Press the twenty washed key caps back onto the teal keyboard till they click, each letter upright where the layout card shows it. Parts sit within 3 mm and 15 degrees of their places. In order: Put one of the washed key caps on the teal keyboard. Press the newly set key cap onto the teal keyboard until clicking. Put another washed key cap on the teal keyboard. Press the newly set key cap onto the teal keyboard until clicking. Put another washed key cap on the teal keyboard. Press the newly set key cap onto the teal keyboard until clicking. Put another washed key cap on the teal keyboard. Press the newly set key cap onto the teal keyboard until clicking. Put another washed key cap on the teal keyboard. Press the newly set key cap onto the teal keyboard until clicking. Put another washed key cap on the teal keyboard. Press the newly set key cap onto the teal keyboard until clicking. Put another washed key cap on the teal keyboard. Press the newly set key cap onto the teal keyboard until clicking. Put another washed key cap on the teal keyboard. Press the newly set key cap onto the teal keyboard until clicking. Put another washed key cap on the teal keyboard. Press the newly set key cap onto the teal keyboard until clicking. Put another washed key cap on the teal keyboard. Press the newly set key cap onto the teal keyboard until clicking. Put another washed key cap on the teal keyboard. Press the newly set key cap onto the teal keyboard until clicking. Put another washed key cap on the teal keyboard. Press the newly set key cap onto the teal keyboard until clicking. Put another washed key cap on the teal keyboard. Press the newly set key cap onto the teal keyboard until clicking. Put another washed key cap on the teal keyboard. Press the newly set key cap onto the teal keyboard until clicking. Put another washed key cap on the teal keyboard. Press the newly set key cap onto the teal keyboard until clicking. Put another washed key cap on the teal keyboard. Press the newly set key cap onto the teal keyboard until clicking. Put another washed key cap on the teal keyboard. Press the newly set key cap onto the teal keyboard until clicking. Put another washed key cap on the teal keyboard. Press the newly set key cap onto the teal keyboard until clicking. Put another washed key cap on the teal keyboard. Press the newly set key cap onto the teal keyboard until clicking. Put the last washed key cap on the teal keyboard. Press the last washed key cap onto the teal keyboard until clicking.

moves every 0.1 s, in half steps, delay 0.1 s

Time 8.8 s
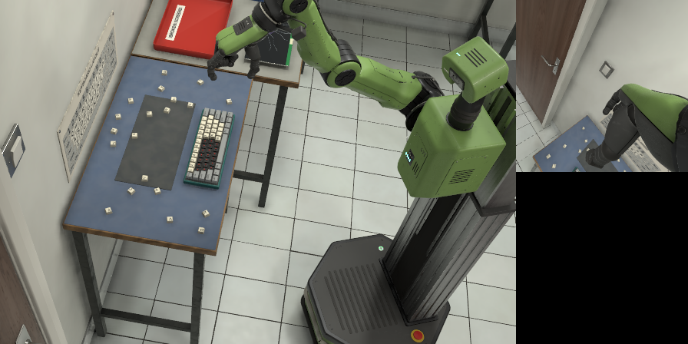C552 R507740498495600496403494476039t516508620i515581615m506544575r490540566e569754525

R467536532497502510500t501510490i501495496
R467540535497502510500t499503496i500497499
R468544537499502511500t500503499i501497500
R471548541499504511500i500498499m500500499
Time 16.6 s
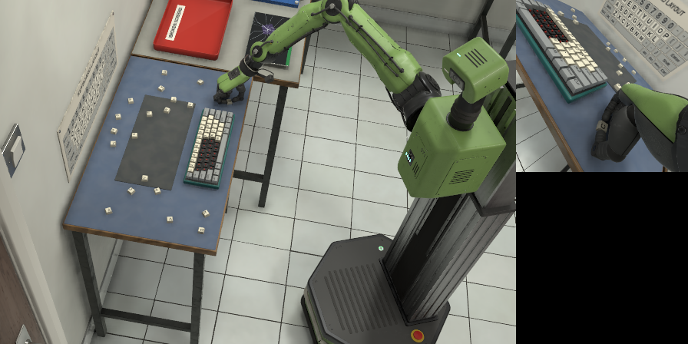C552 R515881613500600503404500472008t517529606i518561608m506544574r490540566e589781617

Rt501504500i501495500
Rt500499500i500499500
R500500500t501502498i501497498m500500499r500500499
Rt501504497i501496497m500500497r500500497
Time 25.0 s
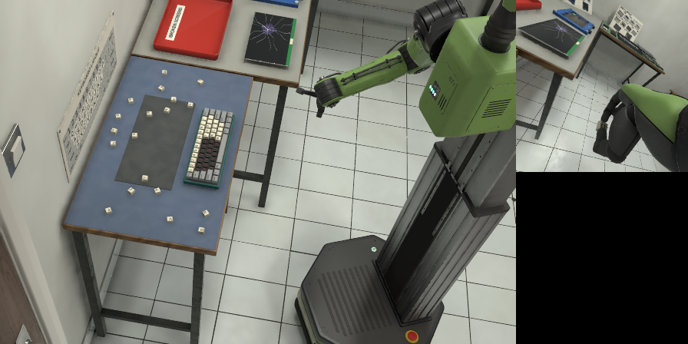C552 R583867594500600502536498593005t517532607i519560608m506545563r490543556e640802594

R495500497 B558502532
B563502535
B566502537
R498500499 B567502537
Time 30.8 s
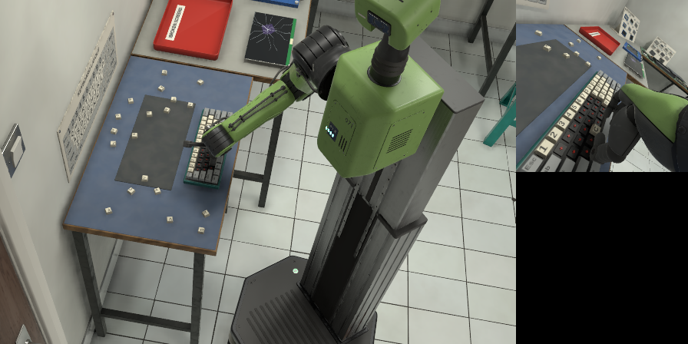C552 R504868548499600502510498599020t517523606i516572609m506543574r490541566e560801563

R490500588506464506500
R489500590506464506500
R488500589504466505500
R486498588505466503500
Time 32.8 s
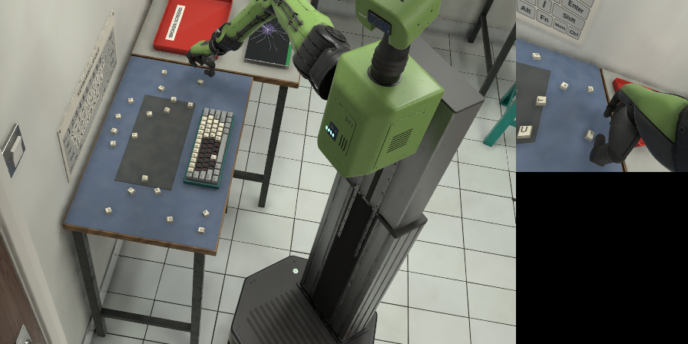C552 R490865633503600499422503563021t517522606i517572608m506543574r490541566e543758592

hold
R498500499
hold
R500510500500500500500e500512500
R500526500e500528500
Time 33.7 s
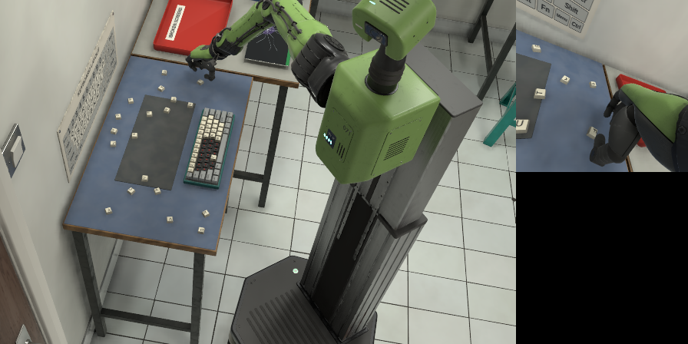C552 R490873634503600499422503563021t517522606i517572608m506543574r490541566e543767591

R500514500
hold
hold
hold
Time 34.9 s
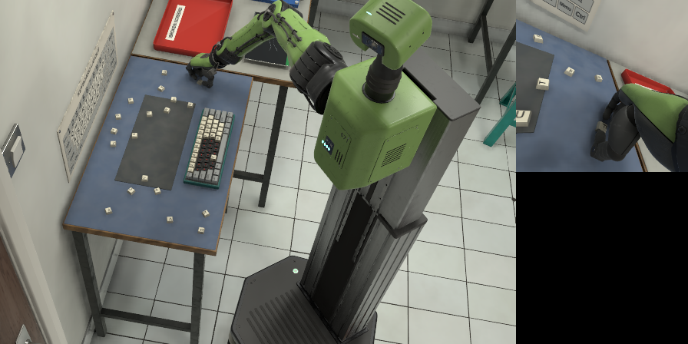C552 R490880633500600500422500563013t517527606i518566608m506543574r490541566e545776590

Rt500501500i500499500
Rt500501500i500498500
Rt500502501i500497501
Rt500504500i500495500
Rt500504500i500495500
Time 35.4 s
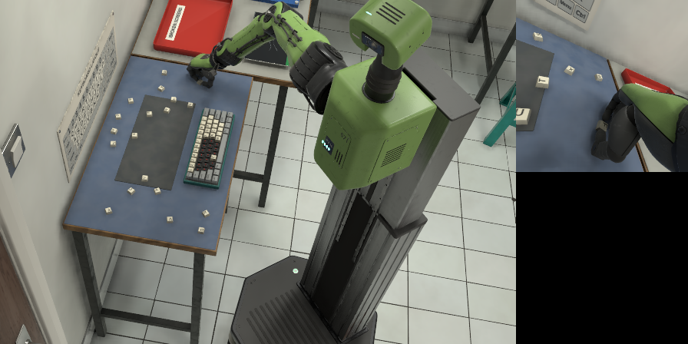C552 R490881633500600500422500563009t517529607i518563608m506543574r490541566e545776590

Rt501504500i501495500
Rt500503500i500495500
Rt500499499i500499499
Rt500501498i500497497m500500499r500500499
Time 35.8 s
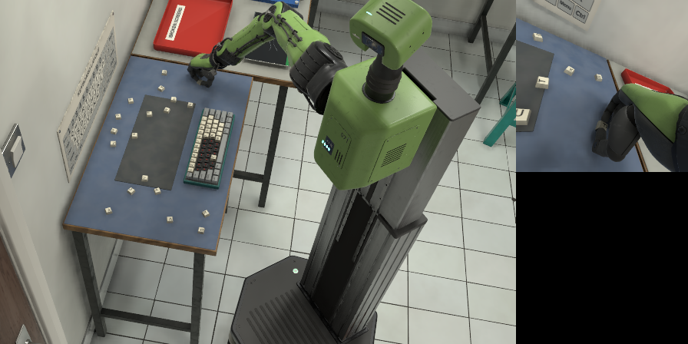C552 R490880633500600500422500563005t517532607i518560609m506543574r490541566e545776590

Rt501503498i501496497m500500497r500500497
Rt501504498
Rt500504498i501495498m500500497r500500497
Rm500500497r500500497
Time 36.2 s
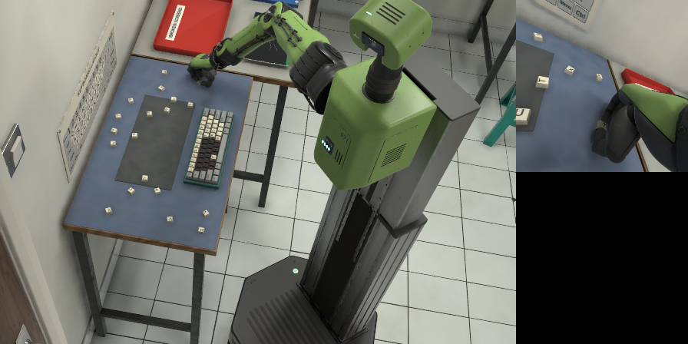C552 R490881633500600500422500563005t518532606i518560608m506543571r490541563e545776590

Rm500500497
Rm500500497r500500497
R500496500m500500497
R500484500t499501499i500496498m500500497r500501498e500486500
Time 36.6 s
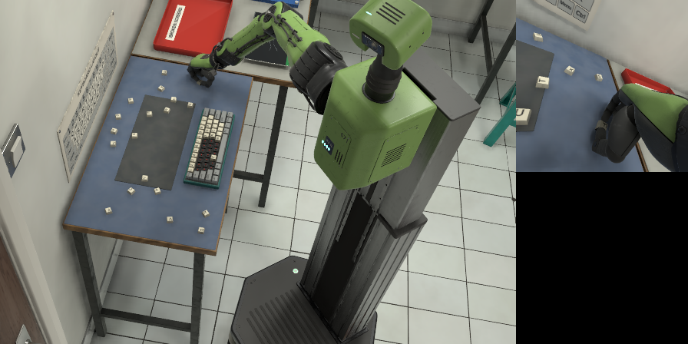C552 R490881633500600500422500563004t518532606i518560608m506543567r490541560e545776590

R498468499m500501499e501470498
R501454498m500501501r500501500e499454502
R502444496r500500501e495440504
R503446499e495442504
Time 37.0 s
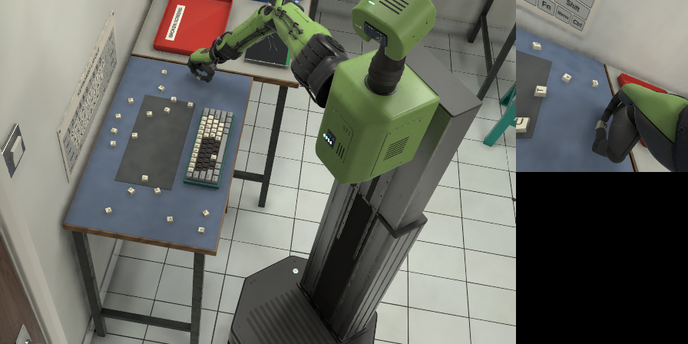C552 R490873633501600500422500563005t518532607i518560608m506544566r490542558e545770590

R503450499e499448502
R501452498e500454500
R501452498e500454500
R501458498e503460499
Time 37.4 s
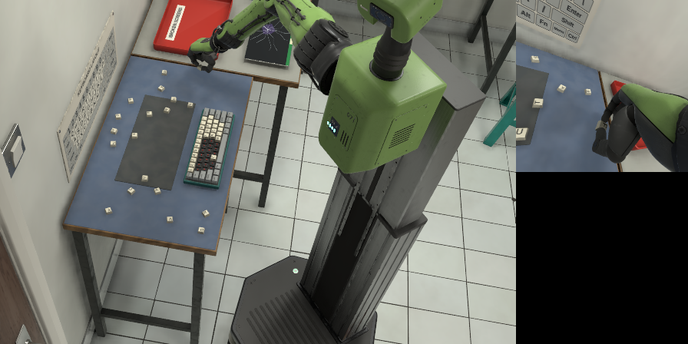C552 R490861633501600500422501563005t518532607i518560608m506544567r490542559e544756591

R501468498e507476495
hold
R502496501
R499500502
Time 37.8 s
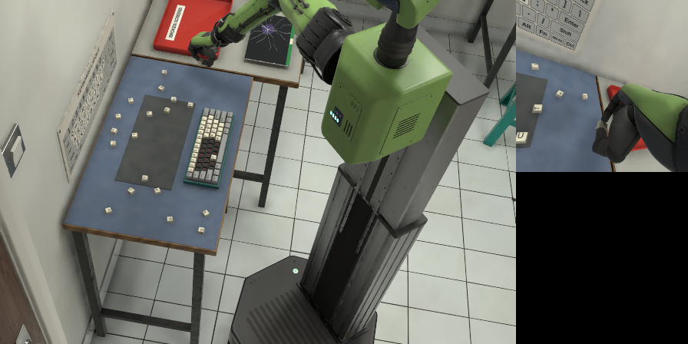C552 R490857633500600500422500563005t518532607i518560608m506544567r490542559e545752590

hold
hold
R511506497498492499500
R526514494496484495500
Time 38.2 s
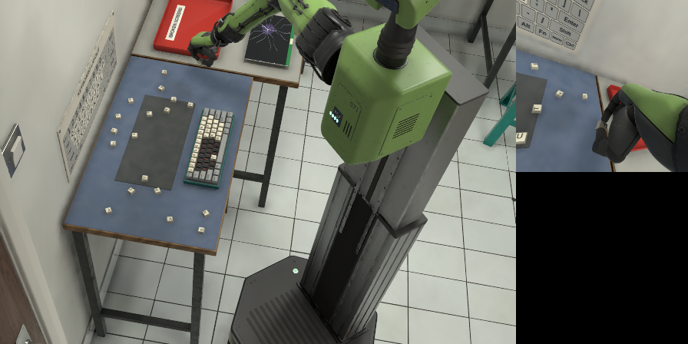C552 R491858633501600500421501561005t518532607i518560608m506544567r490542559e545753590

R542524489493476492500
R556528485493470492500
R562528482490464492500
R568526480491462495500
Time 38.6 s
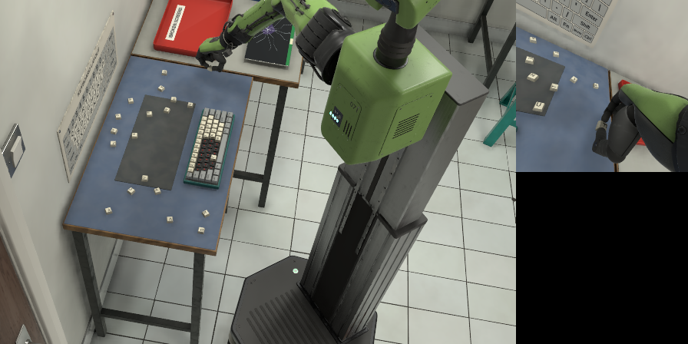C552 R502863630507600495410509543005t517532607i518560608m506544567r490542559e551757588

R572522478491464495500
R573520474493464496500
R576518473494464499500
R580516471494462499500
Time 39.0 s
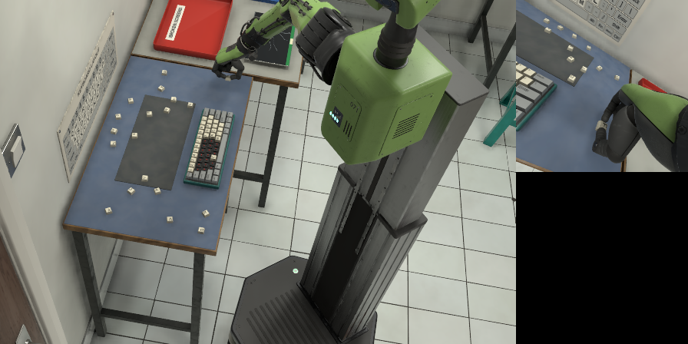C552 R517868625511599493402513517005t517532607i518560608m506544567r490542559e557762586

R584512468496462500500
R585508466495464502500
R587506466494464503500
R589504462495462504500
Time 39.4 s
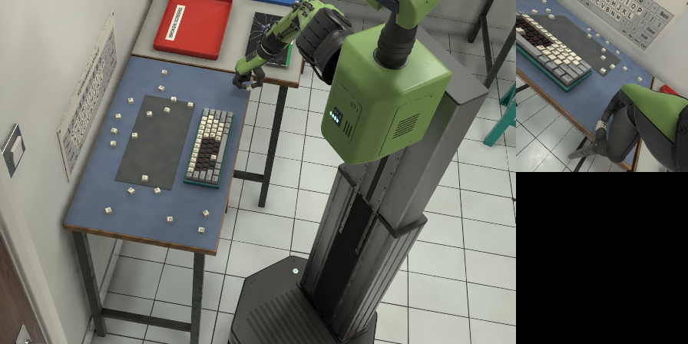C552 R535871618512599492401511489005t517532607i518560608m506544567r490542559e565765585

R593502460497462505500
R594498458497464505500
R595494456496464507500
R597490455498464508500
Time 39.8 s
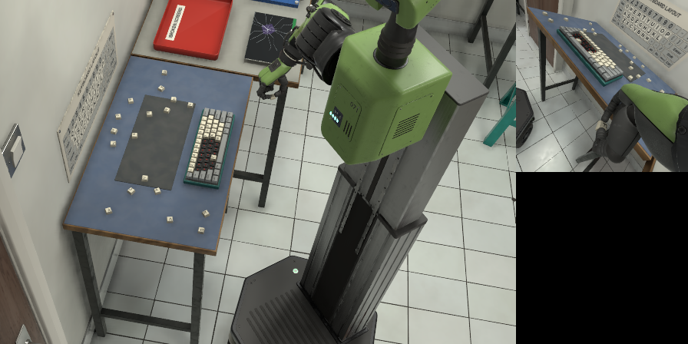C552 R552871611510599493406508466005t517532607i518560608m506544567r490542559e572765583

R598486454499464511500
R596484454500466512500
R577484460500474509500i501496498r500500501
R552486472501482507500
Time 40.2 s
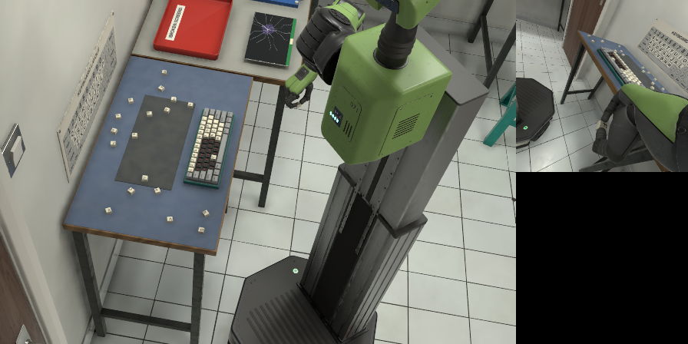C552 R572869602504600495418501443005t517532607i518560608m506544567r490542559e584762582

R525490484m500500501
R507496495
Ri500497499
hold
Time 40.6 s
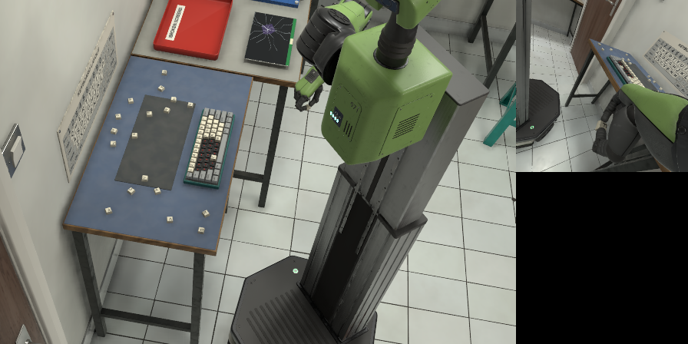C552 R577867599502600495421499439005t517532607i518560608m506544568r490542560e588760581

R498498499500500500500
B500500505
B500500515
B500500528
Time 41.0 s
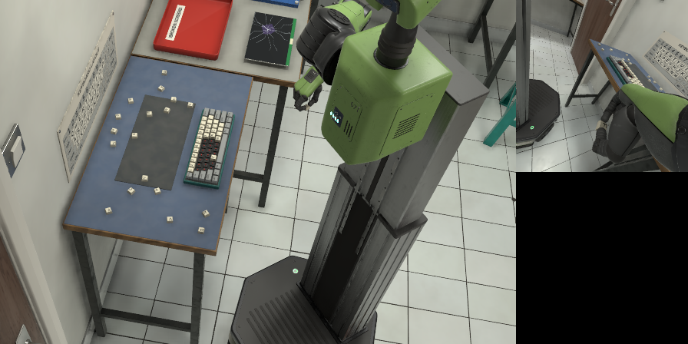C552 R575867599502600495422499437005t517532606i518560608m506544568r490542560e586760581

R496500498 B500500540
B500500550
B500500559
B500500566
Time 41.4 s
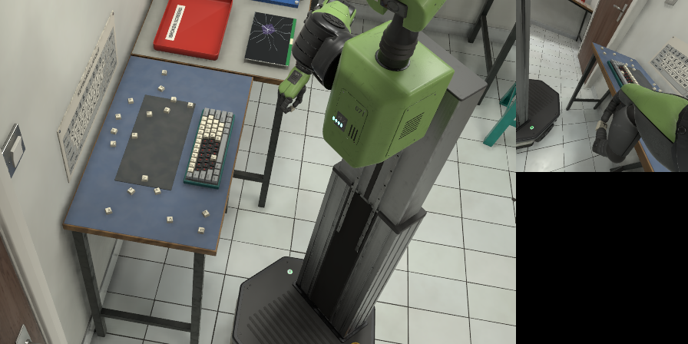C552 R559867595503600495432499427005t517532606i518560608m506544568r490542560e573760579

R498498499 B500500572
B500500577
B500500580
B500500581
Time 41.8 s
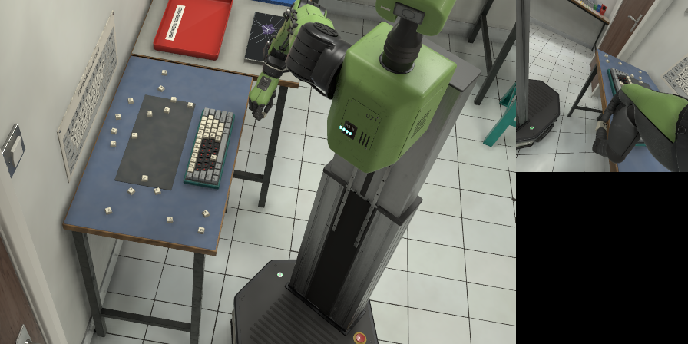C552 R538867586504600496447499415005t517532606i518560608m506544568r490542560e558760575

B500500580
B501500578
B501500574
B500500569
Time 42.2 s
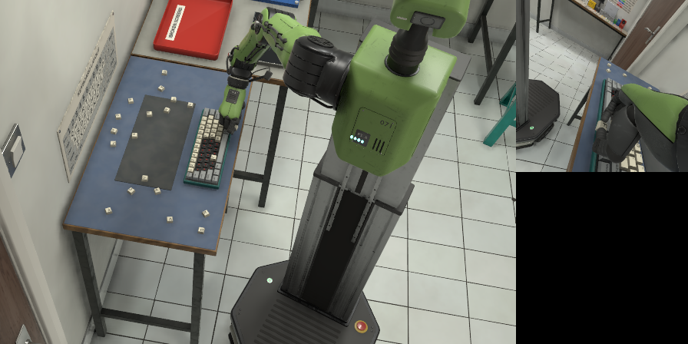C552 R514867568505600497470499405005t517532606i518560608m506544568r490542560e533760560

B500500562
R502500501 B500500552
B500500543
R502500501 B500500532
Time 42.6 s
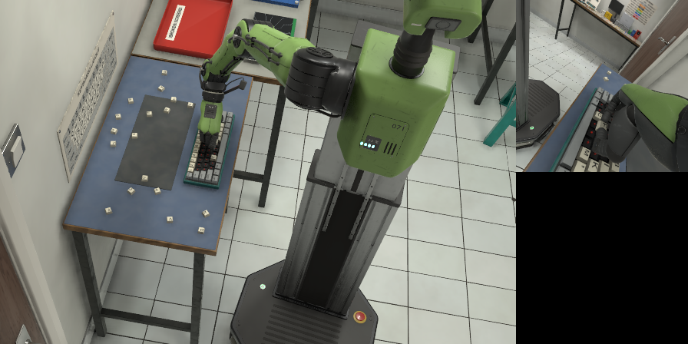C552 R502867554505600498486499401005t517532606i518560608m506544568r490542560e522760550

B500500521
R502500501 B500500509
R503500504
hold
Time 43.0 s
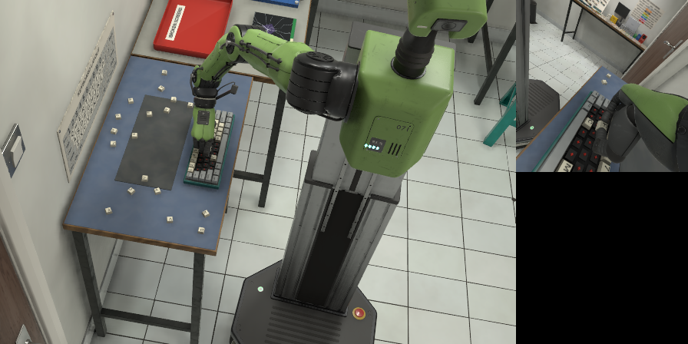C552 R499867550505600498490499401005t517532606i518560608m506544568r490542560e519760547

hold
hold
R498508495500502500500
R498516495502506501500
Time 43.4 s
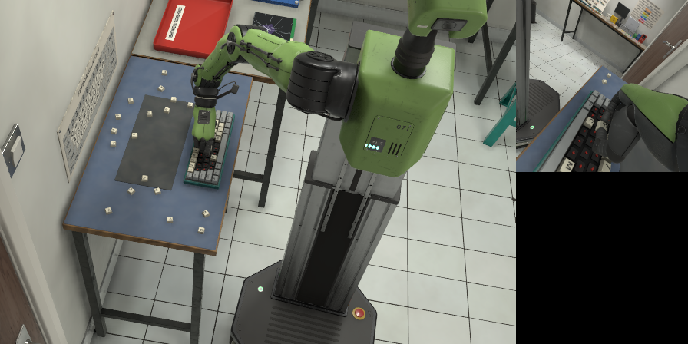C552 R499867551505600498489499401005t517532606i518560608m506544568r490542560e520760547

R500520496502508501500
R501520498502508501500
R500516500501506503500
R500512500501504503500
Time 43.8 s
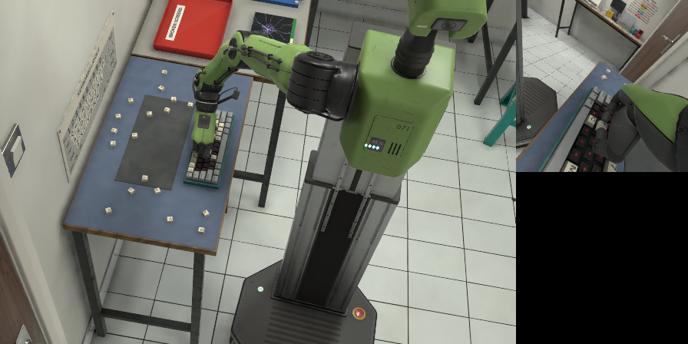C552 R499872550504600499484499401005t517532606i518560608m506544568r490542560e522764545

R500508500
R500506500502502501500
hold
hold
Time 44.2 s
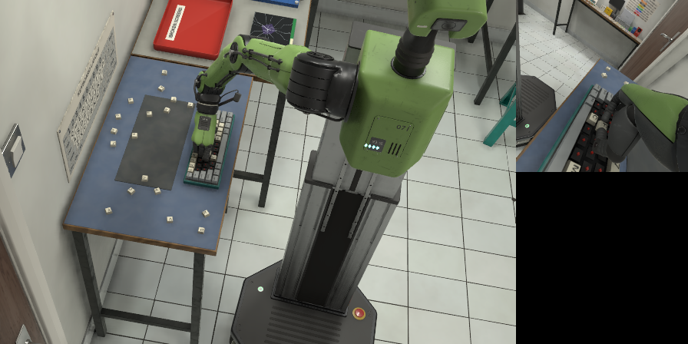C552 R499873550503600499482500402005t517532606i518560608m506544568r490542560e522766544

hold
Rt500500499i501498499
Rt499500500i500499500
Rt500498500i500502500
Rt500497500i499503500
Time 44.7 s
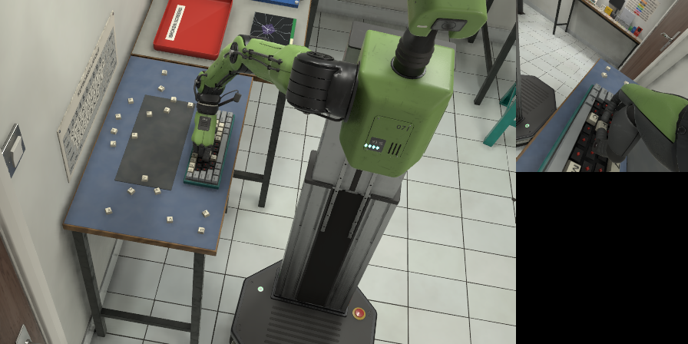C552 R499873550503600500482500402005t517532606i518560609m506544568r490542560e522766544

Rt500496500i499504500
Rt500499500i499504500m500500503r500499502
Rm500499504r500499504
Ri500501499m500499505r500499504
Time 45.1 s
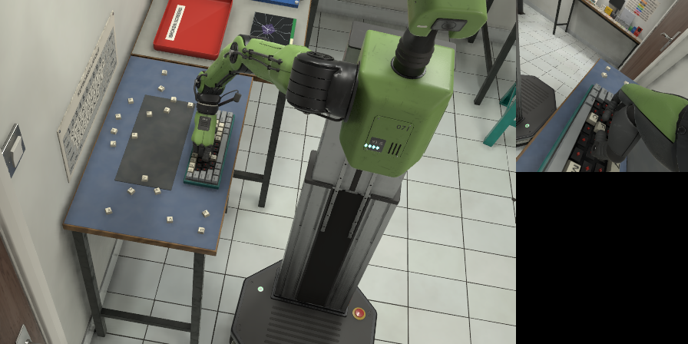C552 R499873550503600500482500402010t517529606i517565609m506544570r490541562e522766544

R500498500r500500503
R500494500499500497500m500500502r500500502
R501492510500500500500
R503494527503500504500m500500501
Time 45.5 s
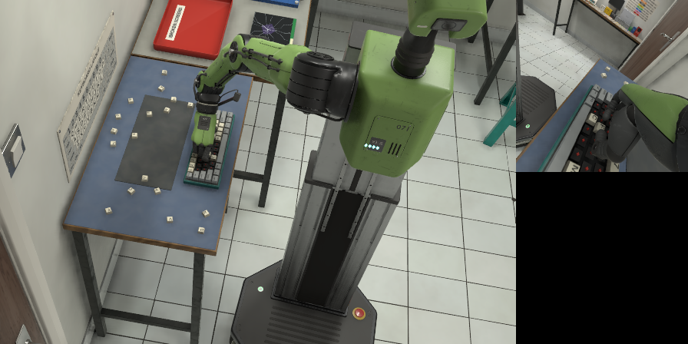C552 R499872550504600499482500402010t517529606i518565608m506543573r490540565e522765544

R504500530r500500501
R503506515503502504500
R501510503501502503500
R500510500501502503500
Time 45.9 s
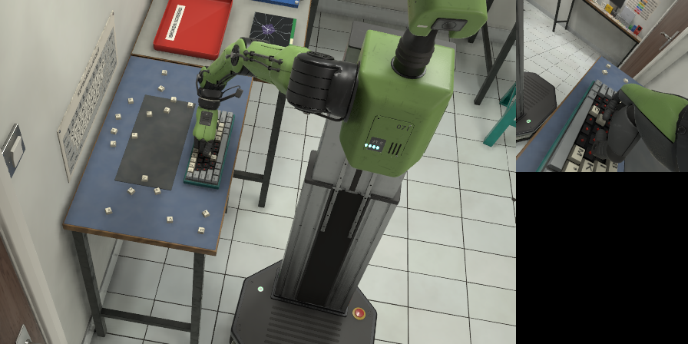C552 R499873555501600501482501402010t517529606i518565608m506543574r490540566e523767543

R500508500501500503500
R502510501501500503500i500500501
R502510501501502503500
hold
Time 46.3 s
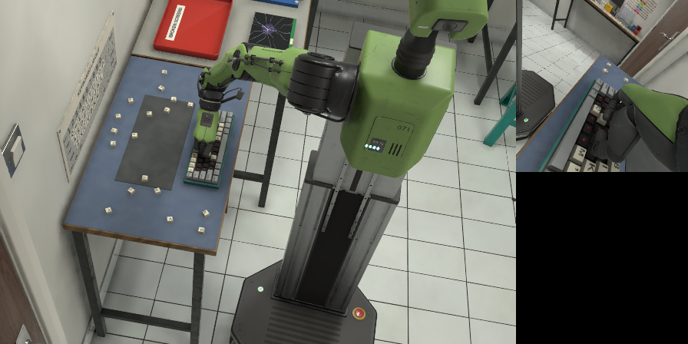C552 R499874555499600501481500402009t517529606i518564606m506543574r490540566e524770542

hold
Ri499500503
hold
R502498501501498498500i499500504
R500480500497496494500i499501504
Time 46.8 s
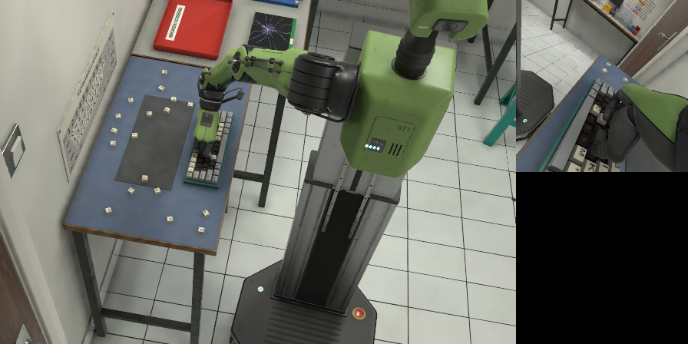C552 R499874555499600500481500402009t517529606i518564606m506543574r490540566e524771541

R482470495496498491500t500492501i499509502
R450472486500506488500i499508499
R426484469501514489500i500505498
R411498451503520490500t500499499
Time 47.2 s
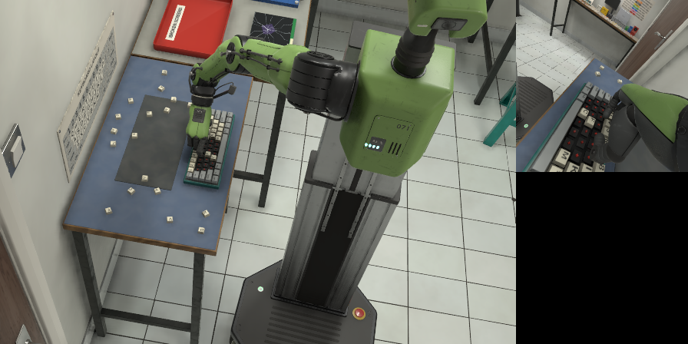C552 R493869553506600499479500402020t517522607i517572609m506543574r490540566e520766543

R405510441504526493500
R407516437506528494500
R410516435505528496500
R412514431505530498500
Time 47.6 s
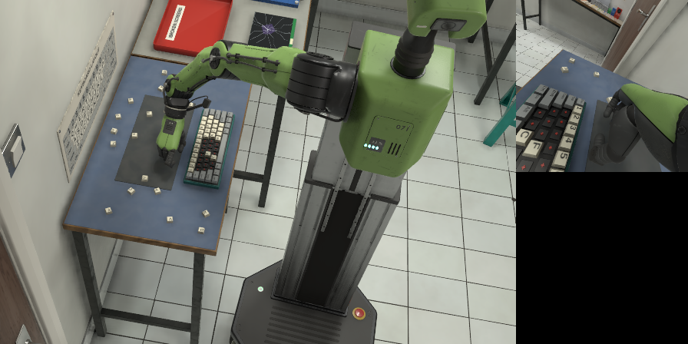C552 R474871541511599500461505408020t517522606i517571608m506543574r490540566e510766538

R413514430504532500500
R415512431504532500500
R416508429504534502500
R418504425504534505500
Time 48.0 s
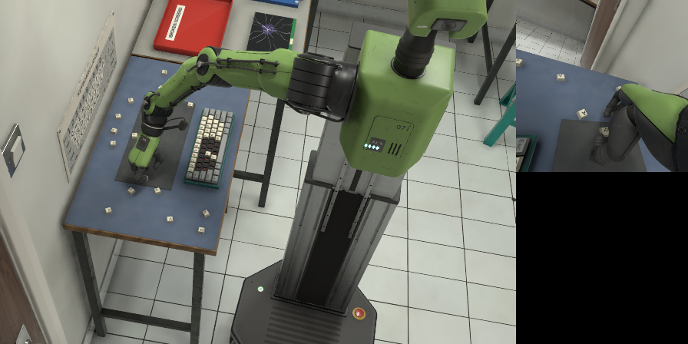C552 R456873526513599500441508419020t517523606i517571608m506543574r490540566e502766532

R420502425504536505500
R423500424503536506500
R432504424501536510500
R443510430503538511500
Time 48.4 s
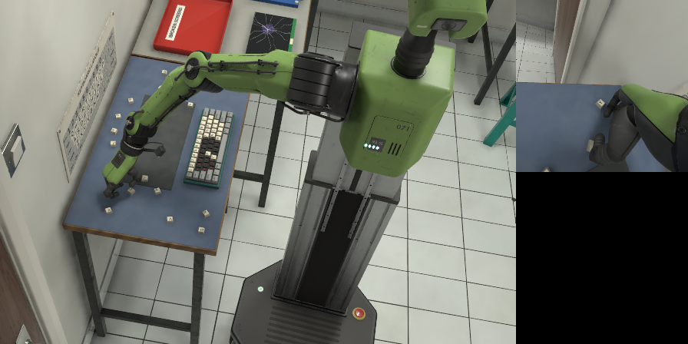C552 R439873510509600500422507438020t517523606i517571608m506543574r490540566e496765526

R458514443503534511500
R475518461501524510500
R489518478502514505500
hold
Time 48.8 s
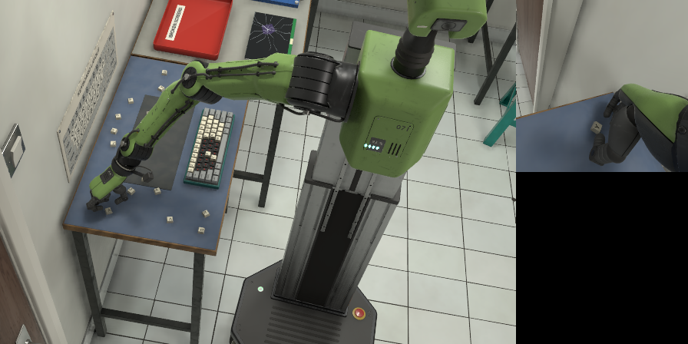C552 R432876499503600500410502456020t517523606i517571608m506543574r490540566e494769521

hold
hold
hold
R498506499499500502500t500505500i500495500
R497512501499502502500
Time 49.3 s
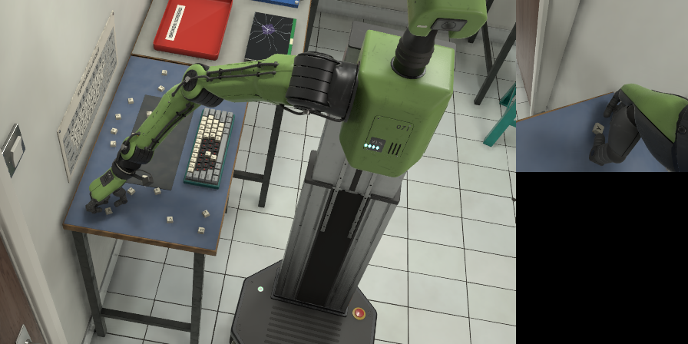C552 R431877499502600500410502457020t517523606i517571608m506543574r490540566e495771520

R500514500501502503500i500495500
R500514500501502503500
R500512500t500501500
R500508500t500498500i501498499
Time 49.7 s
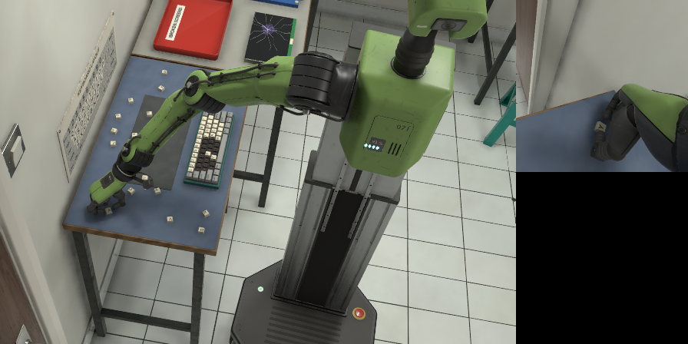C552 R431880499500600500409500458012t517527606i517566608m506543574r490540566e496774517

Rt500501499i501496498m500500498r500500497
Rt500499500i500499500m500501500r500499500
Rt500502499i500498499m500500499r500500499
Rt500502501i500498501m500500501r500500501
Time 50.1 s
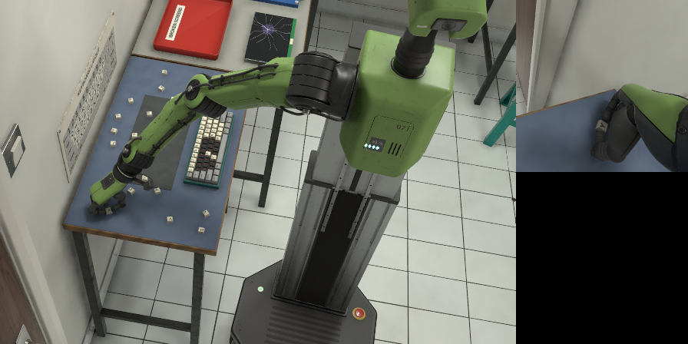C552 R431881499500600500409500458010t517528606i518563607m506543573r490540565e497775516

Rt500504501i500496501m500500501
Rt500504501i500496501r500500501
Rt500504500i500495500
Rt500503500i501495500
Rt500499499i500499499
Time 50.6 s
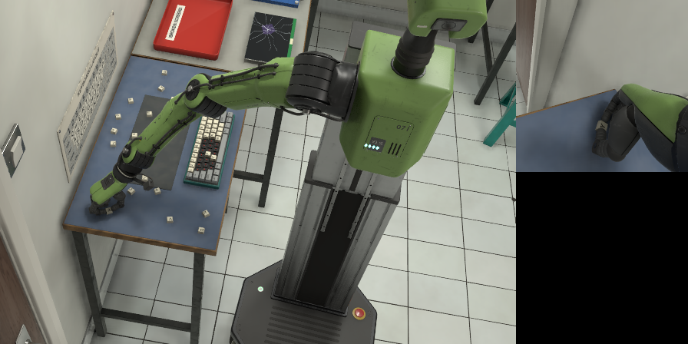C552 R431881499500600500409500458005t517532607i518560608m506543574r490540566e497775516

Rt501502498i501497498m500500499r500500499
Rt501504497i501496497m500500497r500500497
hold
Rt500505498i501494497m500500497r500500497
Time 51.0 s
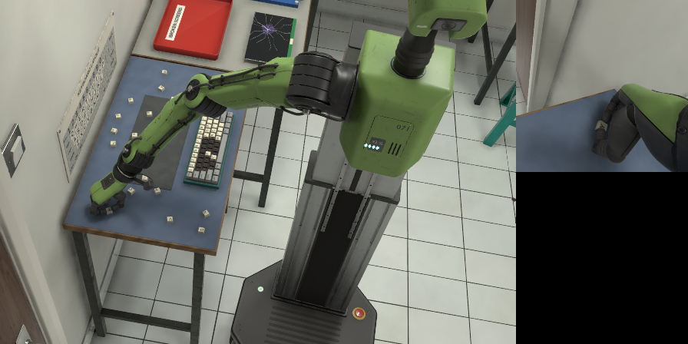C552 R431881499500600500409500458005t518532607i518560608m506544572r490540564e497775516

Rm500500497r500500497
Rm500500497
Rm500500497r500500497
R500492500
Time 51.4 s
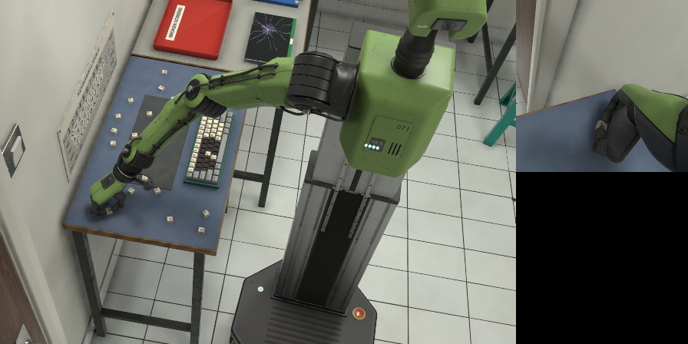C552 R431881499500600500409500458005t518532607i519560608m507544569r490540561e497775516

R500476500502500496500m500500497r500501497
R500468496502504496500
R501472485502512496500m500500497r500501498
R503476474501518498500
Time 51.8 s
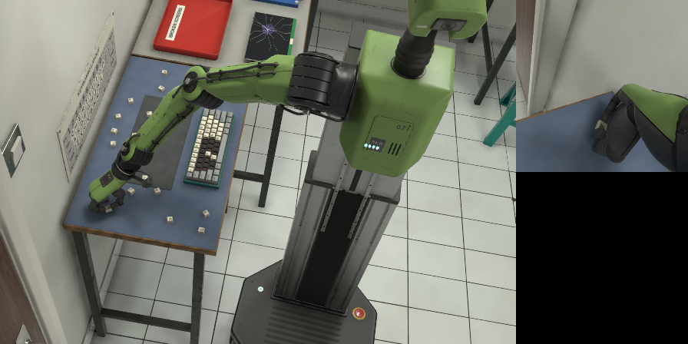C552 R431877499501600501409502459005t518532607i519560608m507544566r490541558e495770520

R504474468502522501500m500501498r500501499
R508472465502524501500
R513472464501526503500
R517470466502526505500r500501499
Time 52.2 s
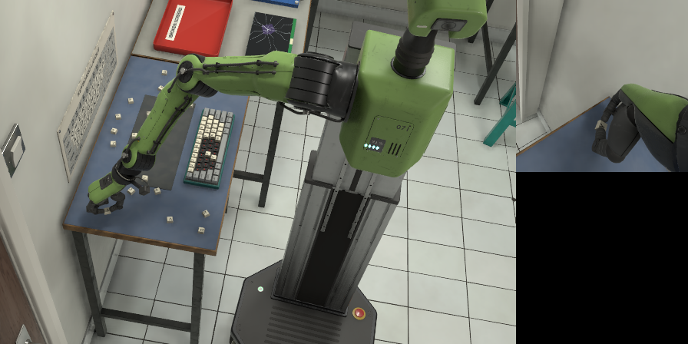C552 R432872493502600502404502474005t518532607i519559608m507544563r490542557e491764522

R516468467501526507500
R520466468500526509500
R523464467500526509500
R528462465499528511500
